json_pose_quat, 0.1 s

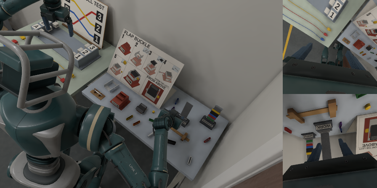R 332 -513 107, 73 -33 -60, 36 93 -7, 56. L 433 145 361, 0 0 -100, 0 -100 0, 110. Base. Camera -277 -399 1011, 60 9 -80, 28 -95 11
{"right": {"position": [0.332, -0.513, 0.107], "rotation": [0.432, 0.149, 0.882, -0.115], "gripper": 0.056}, "left": {"position": [0.433, 0.145, 0.361], "rotation": [0.000, -1.000, 0.000, 0.000], "gripper": 0.110}, "base": [0.000, 0.000, 0.000]}

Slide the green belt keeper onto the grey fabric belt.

{"right": {"position": [0.332, -0.488, 0.095], "rotation": [0.295, 0.129, 0.941, -0.102], "gripper": 0.057}}
